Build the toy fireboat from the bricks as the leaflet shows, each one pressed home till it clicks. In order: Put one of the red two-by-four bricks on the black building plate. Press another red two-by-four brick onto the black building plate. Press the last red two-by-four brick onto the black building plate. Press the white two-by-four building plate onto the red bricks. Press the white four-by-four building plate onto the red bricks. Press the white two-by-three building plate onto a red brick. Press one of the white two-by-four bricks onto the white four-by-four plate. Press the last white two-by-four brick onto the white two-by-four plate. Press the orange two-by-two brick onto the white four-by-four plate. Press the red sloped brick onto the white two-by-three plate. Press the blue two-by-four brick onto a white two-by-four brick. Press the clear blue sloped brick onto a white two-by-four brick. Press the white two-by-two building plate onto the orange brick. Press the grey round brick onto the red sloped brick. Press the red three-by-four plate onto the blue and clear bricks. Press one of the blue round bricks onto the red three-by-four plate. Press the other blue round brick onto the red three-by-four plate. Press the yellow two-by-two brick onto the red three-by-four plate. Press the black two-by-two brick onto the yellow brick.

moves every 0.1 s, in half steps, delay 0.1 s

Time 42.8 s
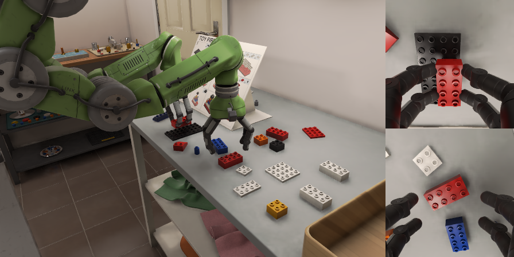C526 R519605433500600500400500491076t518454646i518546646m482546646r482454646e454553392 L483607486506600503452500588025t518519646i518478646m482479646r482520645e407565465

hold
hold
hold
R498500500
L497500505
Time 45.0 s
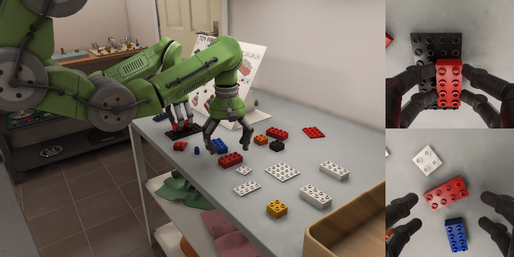C526 R519605433500600500400500491076t518454646i518546646m482546646r482454646e454553392 L483611486507600503452500588025t519519646i518478646m482479646r482520645e407566465

L494520499
L494526499
L492530499t500478490m500532485r500468485
L492532499
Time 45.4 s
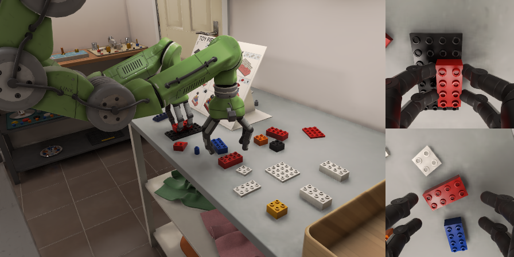C526 R518605433500600500400500491076t518454646i518546646m482546646r482454646e454553392 L483612486508600504452500588025t519519645i518479646m482480645r482521645e406566465

L492532499
hold
hold
R500500502500490500500 L494524499t500489496i500518494m500517494r500483494
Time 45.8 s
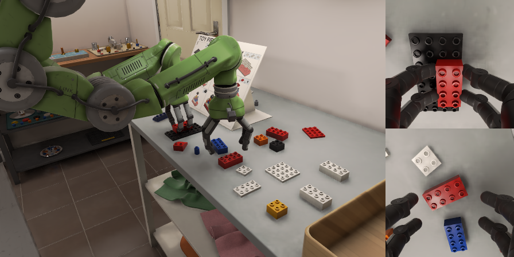C526 R518605433500600500400501491076t518454646i518546646m482546646r482454646e454553392 L483612486508600504452500588024t519519645i518479645m482479645r482520645e406567465

R500500502500478500500 L494516499t500499500i500501500m500501500r500499500
R500500502500470500500 L496510499t500501500i500499500m500499500r500501500
R500498500500464500500 L498504498t500501500i500499500m500499500r500501500
R498498500500464500500 L498498498t500502500i500498501m500499500r500501500
